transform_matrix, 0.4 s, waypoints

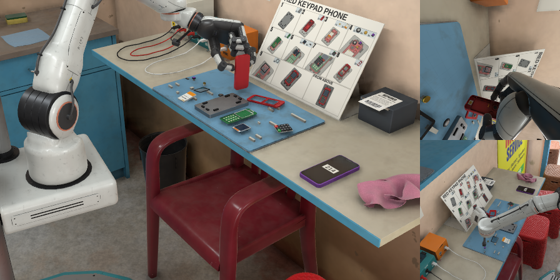R 692 153 91, 6 -82 -57, 100 8 -1, 25, tips 24 36 155, 23 100 157, 9 64 89, -14 61 79, -31 59 72. Base. Camera -131 -1332 791, 37 79 -49, 90 -44 -2
matrix: -0.057 0.997 0.058 0.692 0.567 0.080 -0.820 0.153 -0.821 -0.013 -0.570 0.091; gripper: 0.025; thumb: 0.024 0.036 0.155; index: 0.023 0.100 0.157; middle: 0.009 0.064 0.089; ring: -0.014 0.061 0.079; little: -0.031 0.059 0.072
base: 0.000 0.000 0.000

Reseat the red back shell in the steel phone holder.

matrix: -0.046 0.997 0.066 0.692 0.394 0.078 -0.916 0.167 -0.918 -0.016 -0.396 0.091; gripper: 0.009; thumb: 0.024 0.041 0.154; index: 0.024 0.095 0.155; middle: 0.009 0.064 0.088; ring: -0.015 0.061 0.079; little: -0.030 0.059 0.073
